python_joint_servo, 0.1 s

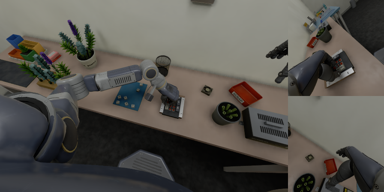R joints 59 81 -52 98 65 -96 25, 516 -314 1164, 0 0 -100, 100 0 0, 96, tips 15 -12 123, 21 106 124, 4 106 125, -13 107 122, -28 104 102. L joints 33 57 -88 91 78 -61 -36, 420 -11 894, 0 0 -100, -4 100 0, 2, tips 15 -35 124, 16 -58 126, 7 -44 70, -10 -41 62, -21 -39 56. Torso joints 622. Base. Head 17 59. Camera 98 19 1468, 49 16 -86, 30 -95 0
right.servo_j([1.036, 1.409, -0.900, 1.703, 1.134, -1.681, 0.440])
right.gripper.move(0.096)
right.move_thumb(0.015, -0.012, 0.123)
right.move_index(0.021, 0.106, 0.124)
right.move_middle(0.004, 0.106, 0.125)
right.move_ring(-0.013, 0.107, 0.122)
right.move_little(-0.028, 0.104, 0.102)
left.servo_j([0.581, 0.987, -1.531, 1.596, 1.353, -1.070, -0.631])
left.gripper.move(0.002)
left.move_thumb(0.015, -0.035, 0.124)
left.move_index(0.016, -0.058, 0.126)
left.move_middle(0.007, -0.044, 0.070)
left.move_ring(-0.010, -0.041, 0.062)
left.move_little(-0.021, -0.039, 0.056)
torso.move(0.622)
base.move(0.000, 0.000, 0.000)
head.move(0.303, 1.026)

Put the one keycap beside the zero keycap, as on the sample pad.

left.servo_j([0.581, 0.987, -1.531, 1.595, 1.352, -1.069, -0.631])
left.gripper.move(0.000)
left.move_middle(0.006, -0.044, 0.070)
head.move(0.302, 1.025)
